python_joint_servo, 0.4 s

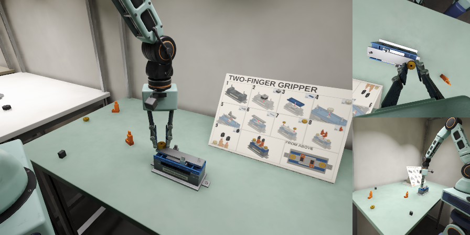R joints -19 25 -15 123 12 33 125, 425 49 111, 0 0 -100, -78 62 0, 27. Torso joints 429. Base. Camera 123 -346 460, 60 65 -47, 74 -67 1
arm.servo_j([-0.340, 0.436, -0.254, 2.149, 0.206, 0.574, 2.176])
arm.gripper.move(0.027)
torso.move(0.429)
base.move(0.000, 0.000, 0.000)

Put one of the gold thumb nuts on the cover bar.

arm.servo_j([-0.336, 0.437, -0.252, 2.146, 0.204, 0.575, 2.167])
arm.gripper.move(0.042)
